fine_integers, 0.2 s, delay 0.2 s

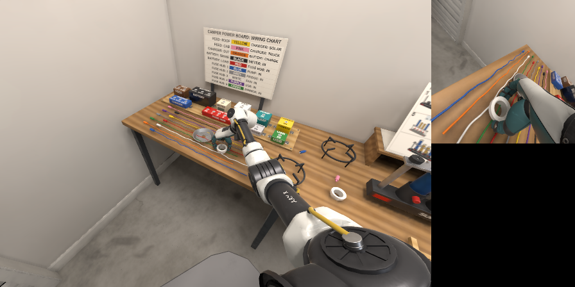R 605 -366 29, 0 0 -100, 70 71 0, 52, tips 15 11 125, 24 77 126, 6 77 126, -10 40 66, -21 39 60. Base. Head -28 42. Camera 85 -44 649, 63 -35 -70, -47 -88 2
60497,-36589,2885,11927,29043,-40,5173,1493,1066,12466,2369,7742,12554,636,7736,12574,-1004,4008,6619,-2130,3860,5958,0,0,0,-4874,7329

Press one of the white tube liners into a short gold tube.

60479,-36594,2900,11929,29044,-41,3295,1805,5004,11410,2179,5973,12151,553,6053,11969,-1004,4008,6319,-2033,3895,5605,10,6,4,-4865,7328
